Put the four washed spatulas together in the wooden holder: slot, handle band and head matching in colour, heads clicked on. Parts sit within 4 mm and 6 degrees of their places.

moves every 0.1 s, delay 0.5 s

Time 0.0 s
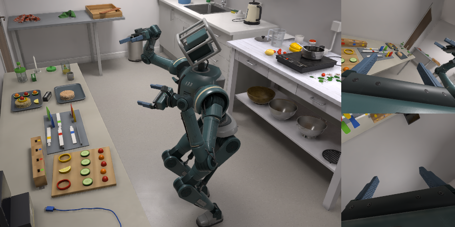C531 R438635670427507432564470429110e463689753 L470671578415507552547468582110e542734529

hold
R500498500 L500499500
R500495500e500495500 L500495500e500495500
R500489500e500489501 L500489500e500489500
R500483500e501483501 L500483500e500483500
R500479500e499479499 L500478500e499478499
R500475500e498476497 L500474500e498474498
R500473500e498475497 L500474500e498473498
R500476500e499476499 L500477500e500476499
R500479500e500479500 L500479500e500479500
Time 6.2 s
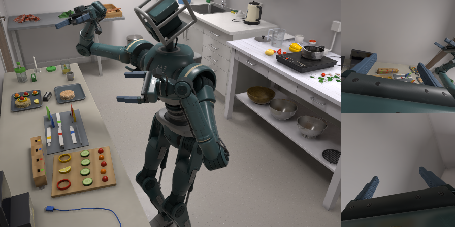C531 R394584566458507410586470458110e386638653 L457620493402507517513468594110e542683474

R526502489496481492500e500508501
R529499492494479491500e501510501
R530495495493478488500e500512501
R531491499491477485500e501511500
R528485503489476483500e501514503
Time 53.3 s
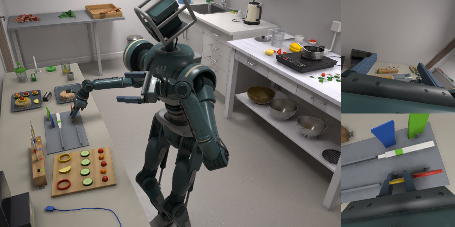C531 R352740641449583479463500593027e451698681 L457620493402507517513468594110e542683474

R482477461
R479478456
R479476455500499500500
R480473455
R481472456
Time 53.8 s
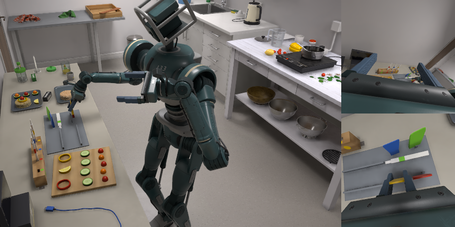C531 R350724637449583479463500593027e442695682 L457620493402507517513468594110e542683474

R482470456
R482470456500499500500
R482470456
R482470455
R482472455
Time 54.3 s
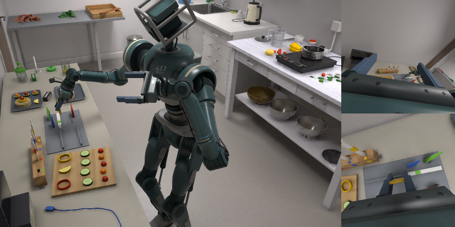C531 R340711614449584479462500593027e418692671 L457620493402507516513468594110e542683474

R481476454
R483483457
R485490463500499501500
R489497474
R494501484499499500500
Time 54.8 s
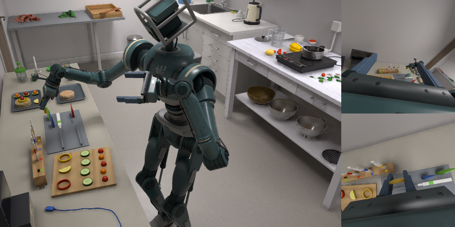C531 R330696591450584479462500592027e400686650 L457620493402507516513468594110e542683474

R497502492
hold
R500500500
hold
hold
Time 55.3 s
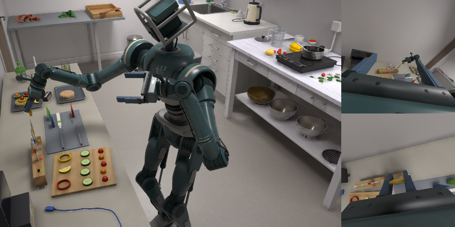C531 R323690573450584479461500592028e393682633 L457620493402507516513468594110e542683474

R500504500
R500507500
R500509500499500501500
R500509500
R500509501
R500508500
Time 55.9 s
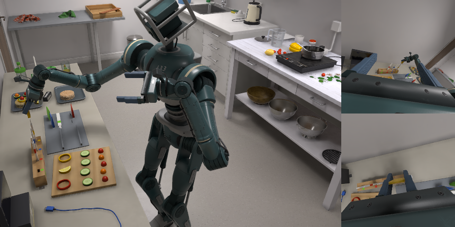C531 R322691571450584478460500592029e393682632 L457620493402507517513468594110e542683474

R500509500
R501509500
R500506500
R500502500
hold
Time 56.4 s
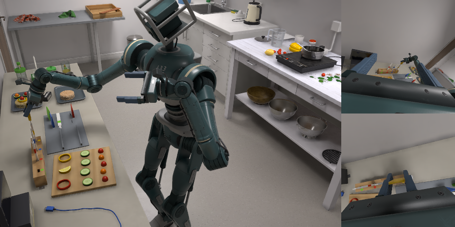C531 R322695572450583477460501592030e395685634 L457620493402507517513468594110e542683474

hold
R500504501
R500507501
R501511501501500499500
R502513501502500498500
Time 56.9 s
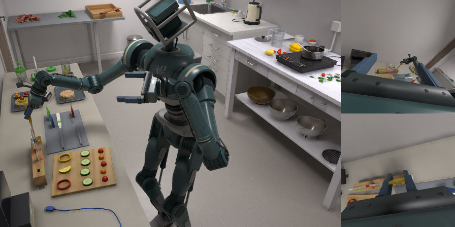C531 R322698572449583477461501592030e396686634 L457620493402507517513468594110e542683474

R502515500
R502516500502500498500
R502516501
R502519501502500497500
hold
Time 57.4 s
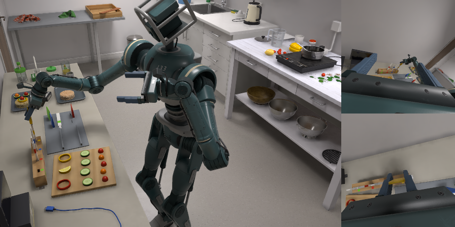C531 R323701572450584478461500592030e396686635 L457620493402507517513468594110e542683474

hold
R501517501
R500513501502500497500
R499507501501500499500
R499502500500500500500
R498498500
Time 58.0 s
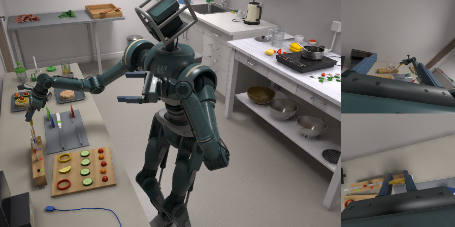C531 R323701572449583478461501592030e397687635 L458620493402507517514468594110e542684474

R499496500
R500495500
hold
R500499500
hold
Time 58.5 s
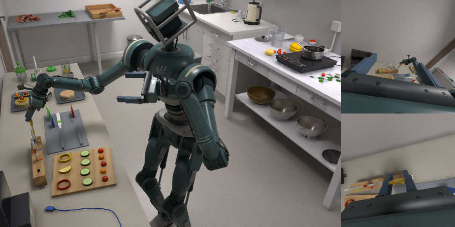C531 R323701572450583478461501592030e397687635 L457620493402507517513468594110e542683474

hold
R500502500
R500505501500500500516
hold
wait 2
R501499500
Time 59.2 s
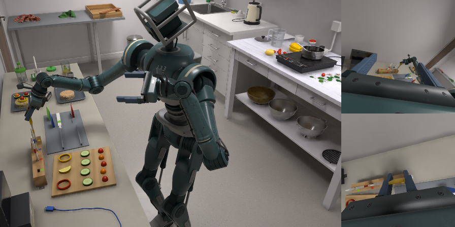C531 R323700572450583478461501592030e396686635 L457620493402507517513468594110e542683474

R504497502
R508494504
R515487507
R521483510
R522484515
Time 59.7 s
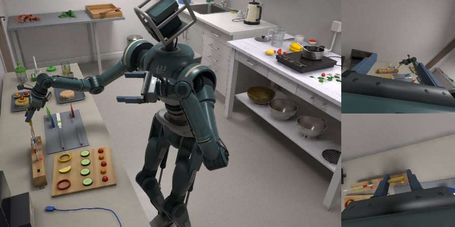C531 R323701572450583478461501592046e397687635 L457620493402507517513468594110e542683474

R519489521
R514497531
R512504541
R512510548
R512512550500500500525
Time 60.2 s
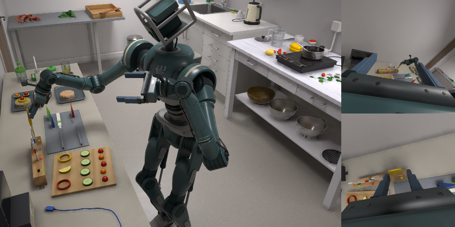C531 R330695575449583478461501592046e398687641 L457620493402507517513468594110e542683474

R512514550
R512516550
R513517550
R513518550e540508526
R513519550501501500500
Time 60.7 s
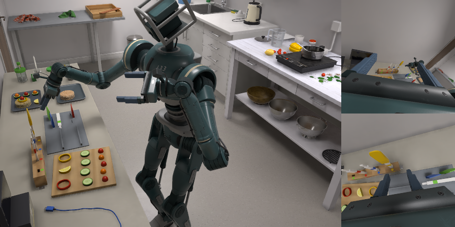C531 R337696595449583478460501592046e407688661 L457620493402507517514468594110e542683474

R512520549
R512521549
R512522548
R512525546
R511527544
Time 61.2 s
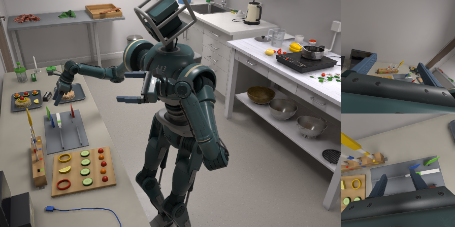C531 R344704621449583477460501592070e427691678 L457620493402507517514468594110e542683474

R510526538
R508523530
R505518520
R503512511
R501505505
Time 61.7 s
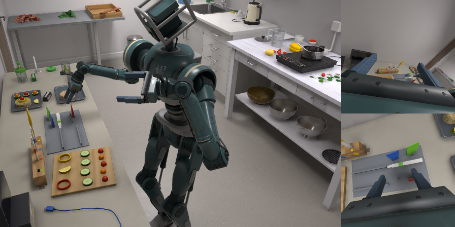C531 R350716646449583478461500592071e447695683 L457620493402507517513468594110e542683474

hold
hold
hold
hold
hold
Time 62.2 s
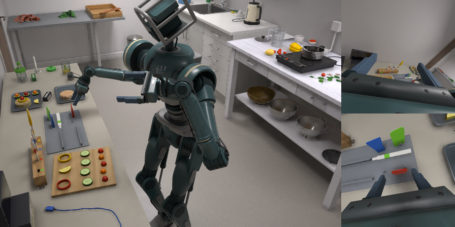C531 R353726658448583478461500592071e454696684 L457620493402507517513468594110e542683474

R500500499
hold
R500500499
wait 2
R498504500500500499500
R496508499
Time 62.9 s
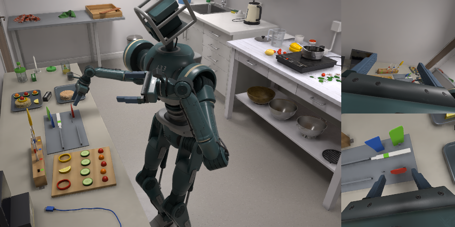C531 R353726658449583479461500592071e454696684 L457620493402507517513468594110e542683474

R493514497
R492519496
R491523496
R491524496
R491521496
R492519497
R494514498
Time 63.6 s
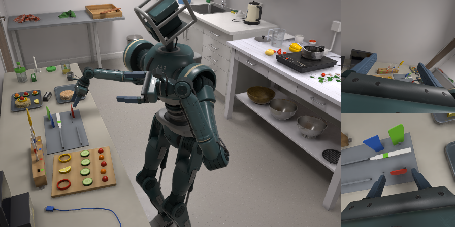C531 R351730657449583478461500592071e452697682 L457620493402507517513468594110e542683474

R497509498
R498504498
hold
hold
R500500501500500500460
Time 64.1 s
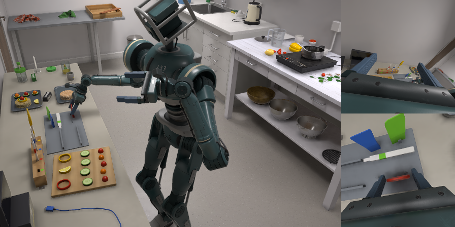C531 R346741655449584479461500592071e449699679 L457620493402507517513468594110e542683474

R500500501500500500460
R500500500500500500460
R501500500500500500460
R501500500500500500490
R500500500500500500490
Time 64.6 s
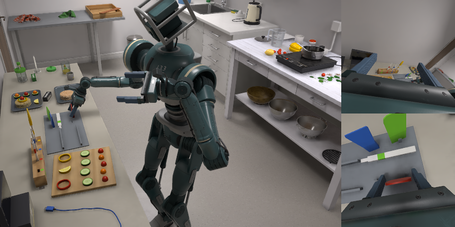C531 R346743655449583479461500592070e448700678 L457620493402507517513468594110e542683474

R500500500500500500490
R500500500500500500490
R500500500500500500490
hold
hold
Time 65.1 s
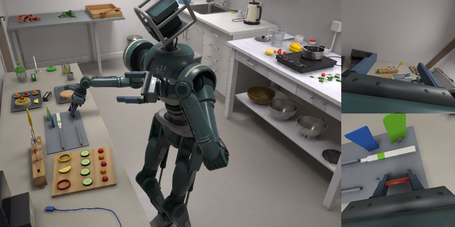C531 R346743655449583479461500592050e449700679 L457620493402507517513468594110e542683474

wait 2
R500495500
R500488500
R499477500
R499469499
R499465494
R498465487
R497467473
R496471461
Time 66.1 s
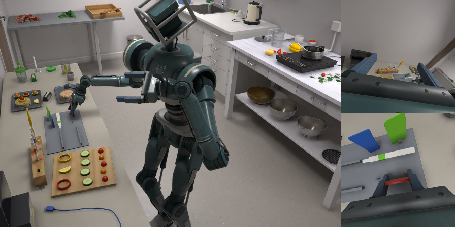C531 R346738655449583479461500592049e448698680 L457620493402507517513468594110e542683474

R496473454
R496475451
R497476451
R496475451499500500500
R496475451
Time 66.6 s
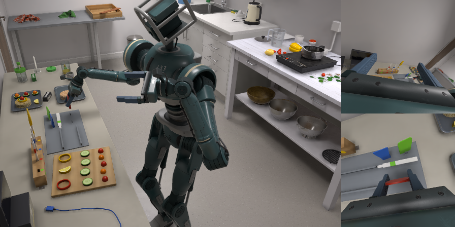C531 R345721644449583479461500592049e441695681 L457620493402507517513468594110e542683474

R496474450
R497475451
R497475451
R497477450
R497479448
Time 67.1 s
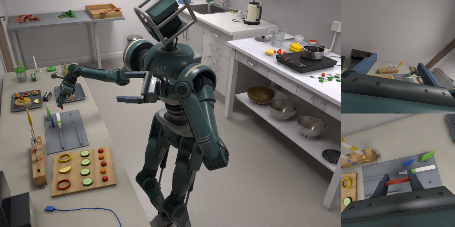C531 R343708619449584479461500592049e424693674 L457620493402507516513468594110e542683474

R497481447
R497483446
R497487446
R497490445
R497493445
